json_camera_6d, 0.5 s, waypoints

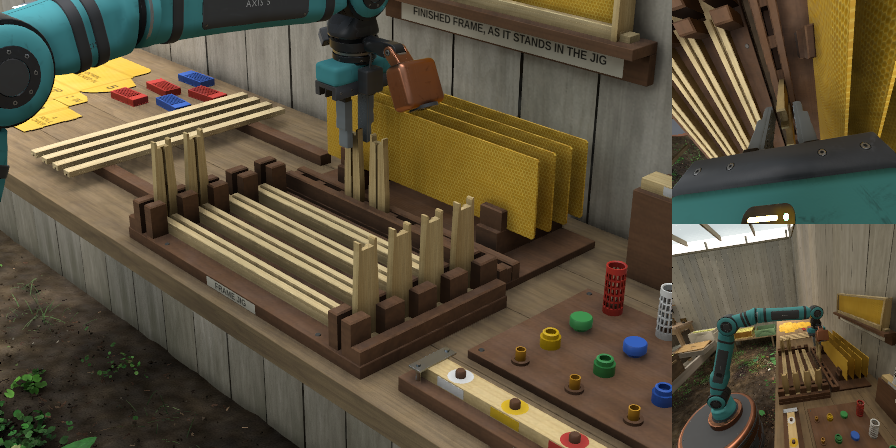R 29 -131 1661, 2 90 43, 76 -29 58, 26. Base. Camera 1550, -2 -90 -43
{"arm": {"position": [0.029, -0.131, 1.661], "rotation": [-0.649, -0.318, 0.691, 0.761, -0.293, 0.579], "gripper": 0.026}, "base": [0.000, 0.000, 0.000]}

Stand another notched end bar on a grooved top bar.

{"arm": {"position": [0.028, -0.124, 1.664], "rotation": [-0.649, -0.319, 0.691, 0.761, -0.292, 0.580], "gripper": 0.000}, "base": [0.000, 0.000, 0.000]}
